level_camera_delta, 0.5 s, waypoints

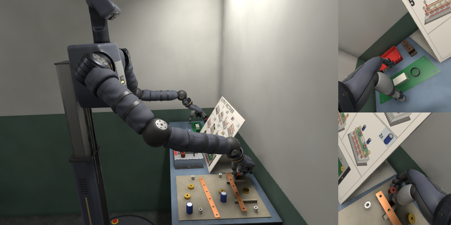R 288 600 868, -8 99 13, 86 0 51, 15, tips 15 31 124, 24 60 125, 7 60 125, -10 41 64, -21 39 59. L 175 577 1469, 0 100 0, -100 0 -1, 94, tips 15 8 124, 24 -101 125, 6 -101 125, -10 -40 66, -22 -39 60. Base. Camera 1475, -1 32 95, 100 4 0

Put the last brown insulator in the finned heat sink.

R500460500500500501486t501511498i499495498m500496498r500500495l501500496 L500499500500500500499t500500500i500501500m500499500r500500499l500500500 B500500499
